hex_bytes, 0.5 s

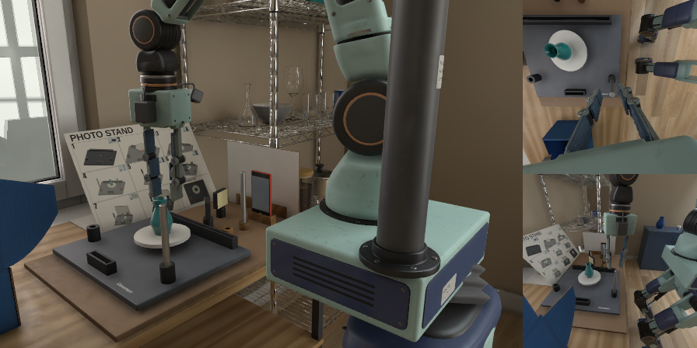R -184 228 756, -1 100 0, 90 1 -44, 38. Base. Camera 1189, 0 26 97, 100 1 0

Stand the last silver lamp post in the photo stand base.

E867B17B580C8007E3B9E800800800
